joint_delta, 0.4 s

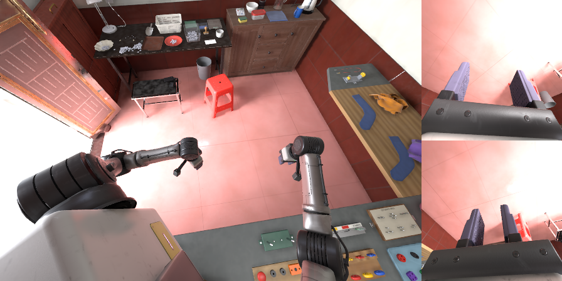R joints 51 6 -52 64 41 -96 -5, 602 -47 1097, 0 0 -100, -73 69 0, 30. L joints -11 34 -19 130 29 -105 36, 280 259 1048, 0 0 -100, 0 100 0, 68. Torso joints 621. Base. Camera 201 45 1748, 29 31 -90, 74 -67 0

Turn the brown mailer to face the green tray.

R499500500501500500501500 L499501501501501500500500 B472520419
